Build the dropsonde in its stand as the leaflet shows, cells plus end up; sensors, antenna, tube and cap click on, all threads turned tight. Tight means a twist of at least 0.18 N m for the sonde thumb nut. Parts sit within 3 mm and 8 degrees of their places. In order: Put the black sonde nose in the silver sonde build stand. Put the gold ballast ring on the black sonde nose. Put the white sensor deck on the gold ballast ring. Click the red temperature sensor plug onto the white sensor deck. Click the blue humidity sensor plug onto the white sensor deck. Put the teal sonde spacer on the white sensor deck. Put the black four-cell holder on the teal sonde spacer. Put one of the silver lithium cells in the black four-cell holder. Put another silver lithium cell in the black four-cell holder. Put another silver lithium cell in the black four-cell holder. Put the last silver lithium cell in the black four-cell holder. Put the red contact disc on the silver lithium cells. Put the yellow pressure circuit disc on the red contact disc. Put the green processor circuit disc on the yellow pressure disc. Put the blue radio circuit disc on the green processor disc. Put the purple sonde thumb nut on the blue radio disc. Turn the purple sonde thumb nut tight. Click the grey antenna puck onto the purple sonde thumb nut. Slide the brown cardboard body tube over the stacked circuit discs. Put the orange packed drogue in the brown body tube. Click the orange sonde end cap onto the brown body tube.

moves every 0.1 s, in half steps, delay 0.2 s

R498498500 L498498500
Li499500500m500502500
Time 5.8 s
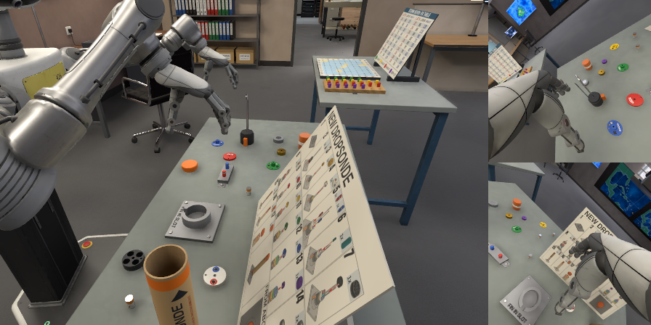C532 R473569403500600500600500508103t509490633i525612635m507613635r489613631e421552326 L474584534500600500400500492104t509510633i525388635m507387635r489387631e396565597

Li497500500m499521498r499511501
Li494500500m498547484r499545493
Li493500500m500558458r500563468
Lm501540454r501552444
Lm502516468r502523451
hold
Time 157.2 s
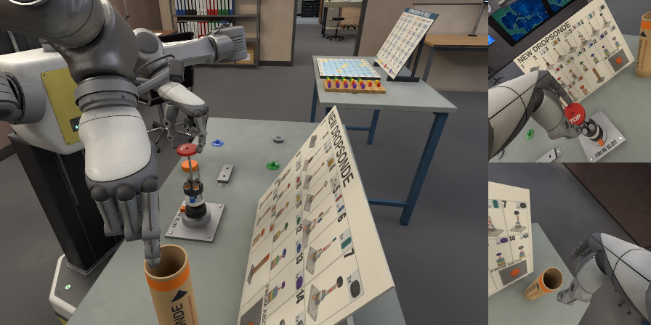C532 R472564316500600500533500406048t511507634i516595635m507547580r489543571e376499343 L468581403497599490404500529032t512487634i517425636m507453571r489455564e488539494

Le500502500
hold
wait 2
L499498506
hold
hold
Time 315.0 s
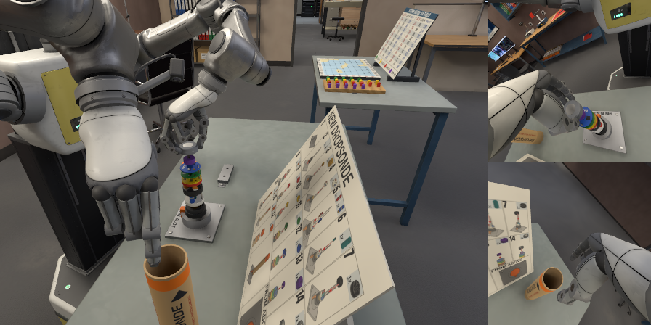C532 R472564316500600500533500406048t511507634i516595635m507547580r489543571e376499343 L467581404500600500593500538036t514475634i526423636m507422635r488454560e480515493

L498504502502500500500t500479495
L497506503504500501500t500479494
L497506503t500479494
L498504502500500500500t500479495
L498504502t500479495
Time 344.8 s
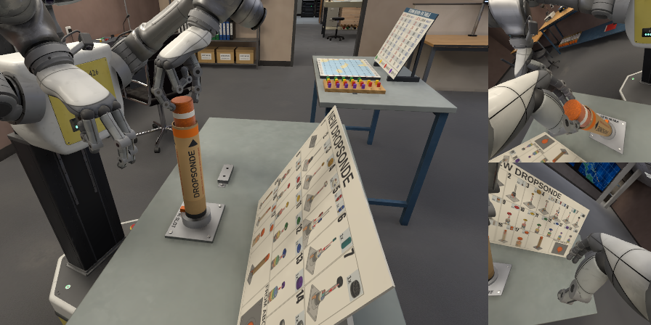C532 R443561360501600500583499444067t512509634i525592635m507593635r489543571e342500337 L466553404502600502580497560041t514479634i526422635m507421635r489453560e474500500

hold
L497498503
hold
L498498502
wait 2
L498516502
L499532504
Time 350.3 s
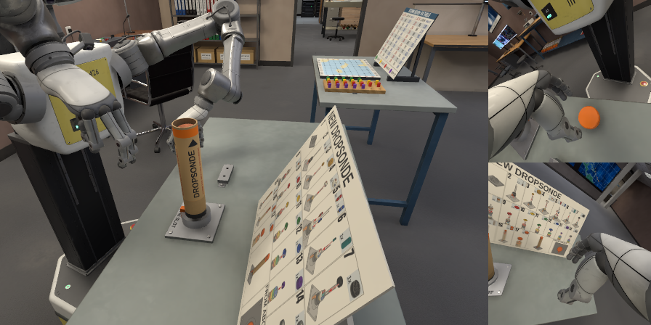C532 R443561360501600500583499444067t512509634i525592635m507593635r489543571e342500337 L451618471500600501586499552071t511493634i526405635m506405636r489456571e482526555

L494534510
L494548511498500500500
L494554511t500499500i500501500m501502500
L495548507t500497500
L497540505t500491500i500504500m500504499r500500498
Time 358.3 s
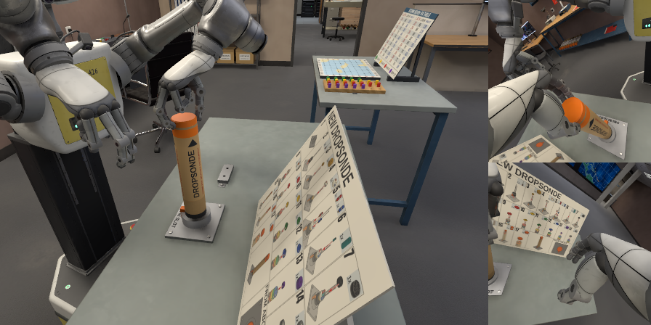C532 R442561360501600500583499444067t512509634i525592635m507593635r489543571e342500337 L466564404499600499581501559049t513483633i525418635m507418635r489454560e478507500

L501522504t503464491
L501514504t503464491
L501504504t502479497i499510499m500510498
L501496504t500498500i500501500m500501500
L501492504t500501500i500499500m500499500
L499492504
Li500499500
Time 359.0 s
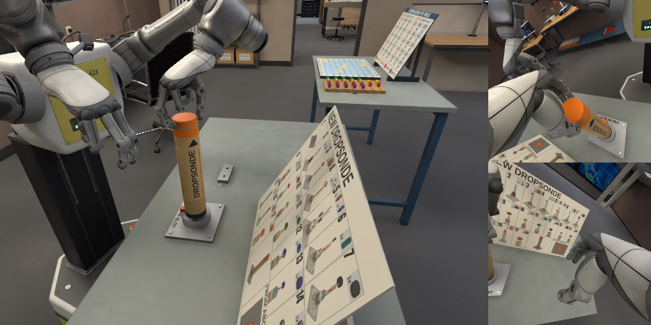C532 R443561359501600500583499444067t512509634i525592635m507593635r489543571e342500337 L466563404499600500581501559052t513485634i526417635m507417635r489454560e478506500

Lt500500499m500499500
L499488504t499504500i500496500m500496500
L501470504t499507500i500492500m500491500r500502505
L503452516i500492500r500503507
L510442537t500502500i500496500m500496500r500502508
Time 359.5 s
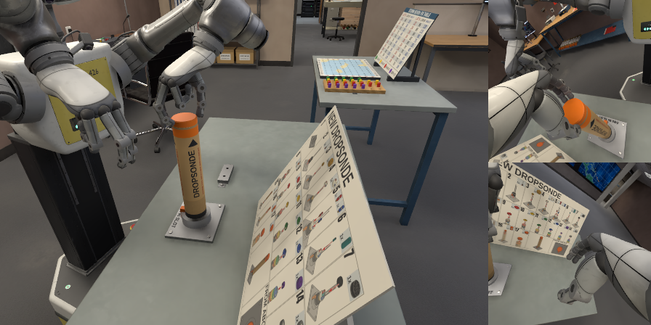C532 R443561360501600500583499444067t512509634i525592635m507593635r489543571e342500337 L466561404499600500581501559059t512488633i526413635m507413635r489454560e478506501

L519440559r500501506
L527440578i500501500r500500504e494476559
L531440585e491478563
L528444584
L524452573t500499501
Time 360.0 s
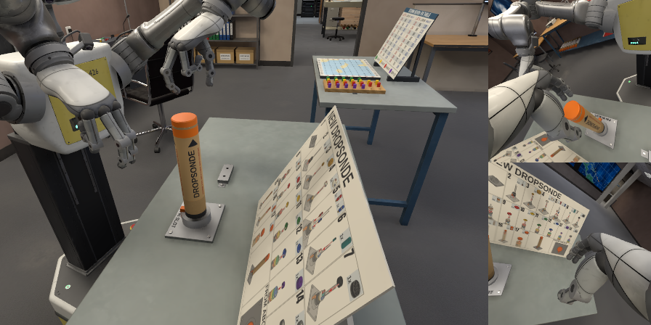C532 R443561360501600500583499444067t512509634i525592635m507593635r489543571e342500337 L471546418499600500581501559068t512491633i526407636m507407635r489457570e476499511

L518462555
L512476536
hold
hold
hold
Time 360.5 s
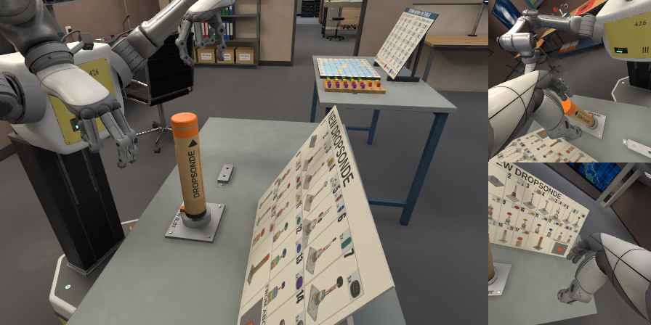C532 R443561360501600500583499444067t512509634i525592635m507593635r489543571e342500337 L477536432499600500581501559067t512490634i526408636m507407635r489457571e474496524

hold
L499498504
hold
hold
hold
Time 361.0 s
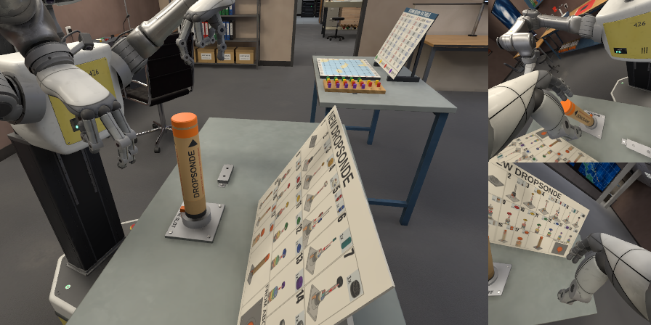C532 R443561360501600500583499444067t512509634i525592635m507593635r489543571e342500337 L477536432499600500581501559067t512490634i526408636m507407635r489457571e474496524

hold
hold
hold
hold
hold
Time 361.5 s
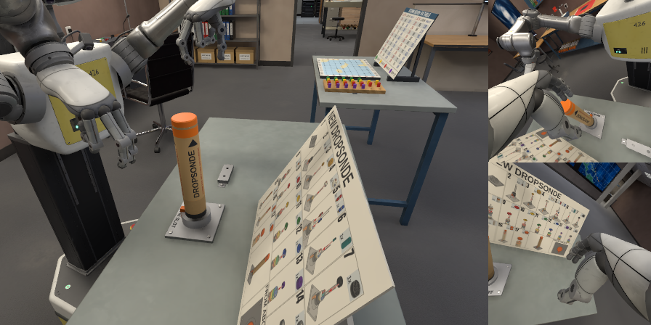C532 R443561360501600500583499444067t512509634i525592635m507593635r489543571e342500337 L477536432499600500581501559067t512490634i526408636m507407635r489457571e474496524

hold
hold
hold
hold
hold
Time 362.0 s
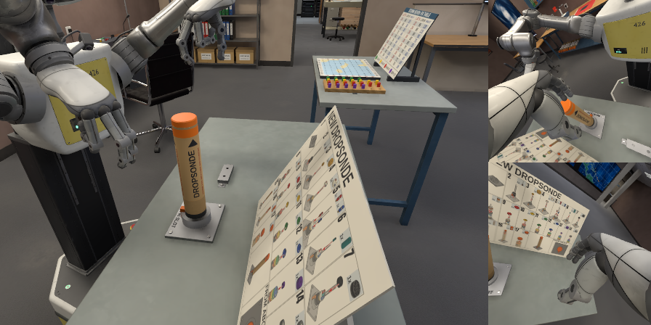C532 R443561360501600500583499444067t512509634i525592635m507593635r489543571e342500337 L477536432499600500581501559067t512490634i526408636m507407635r489457571e474496524

done
